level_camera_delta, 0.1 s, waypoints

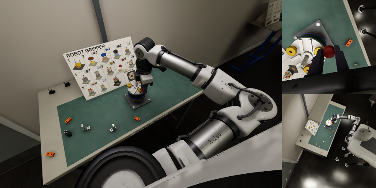R 15 453 403, 0 100 0, 27 0 -96, 25. Base. Head -21 51. Camera 1472, 0 78 63, 100 0 0

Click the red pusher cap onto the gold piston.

R463466554500501501475 B500500500 E501500
